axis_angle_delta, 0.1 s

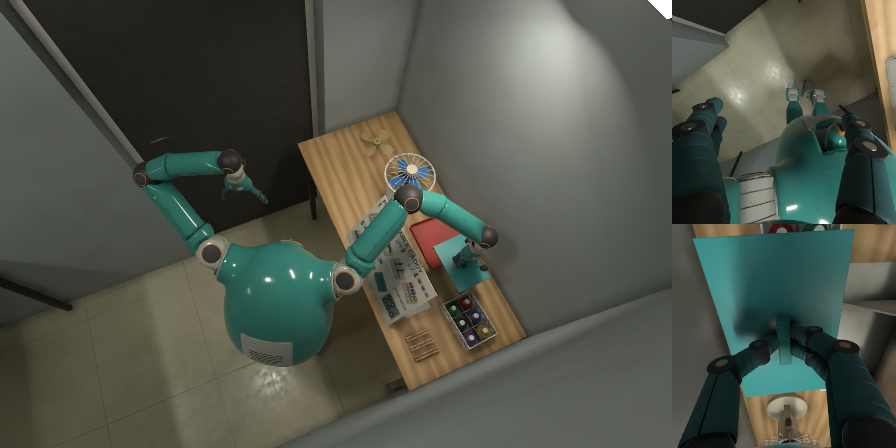R 242 -645 187, -2 4 -100, -56 83 4, 8, tips 0 -13 145, 12 12 146, -12 13 146. L 277 180 348, -1 0 -100, 0 -100 0, 126, tips 0 75 145, 12 -74 147, -12 -74 147. Base. Camera -341 -245 1681, 40 6 -92, 18 -98 1

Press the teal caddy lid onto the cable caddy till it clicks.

right position: -3.4 -3.7 -2.1; rotation: -0.73 0.04 0.69 0.6; gripper: 0.0; thumb: 0.0 2.0 -1.1; index: 0.0 -1.7 -0.8; middle: 0.0 -1.5 -0.7
left position: 0.0 0.0 0.0
base: 0.0 0.0 0.0
